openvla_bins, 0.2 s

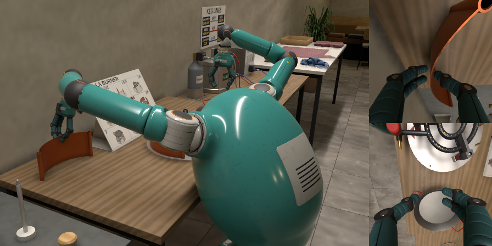R 168 -174 1677, -5 94 35, -91 -19 38, 45, tips 0 -32 146, 12 31 146, -12 31 147. L -479 57 1414, -23 97 8, 78 23 -58, 12, tips 0 15 145, 12 -14 146, -12 -14 146. Base. Camera 650, 1 -94 -34

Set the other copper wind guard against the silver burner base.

128 128 128 128 128 128 92 128 128 128 128 128 128 128 128 128 128 128 128 128 128 128 11 128 127 128 128 130 128 128 129 128 128 128 128
